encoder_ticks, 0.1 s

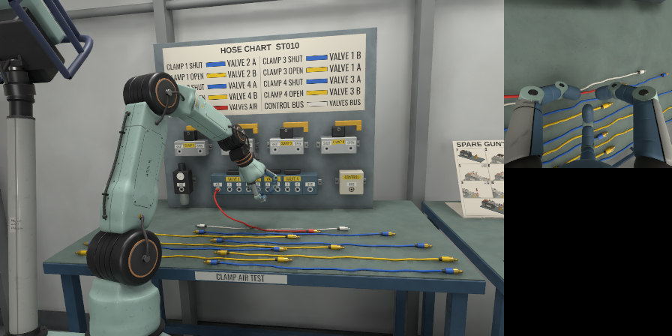R joints 22 7 102 -19 35 121, 483 -254 124, 31 -39 -87, -63 -77 12, 24, tips 0 -20 133, 17 10 133, -17 10 132. Torso joints 151. Base. Camera -706 -402 463, 97 16 -19, 15 -99 -4
2294,2130,3211,1832,2451,3420,24,0,-20,133,17,10,133,-17,10,132,151,0,0,2048

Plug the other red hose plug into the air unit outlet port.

2323,2175,3161,1784,2510,3507,24,0,-20,133,17,10,133,-17,9,132,151,0,0,2048
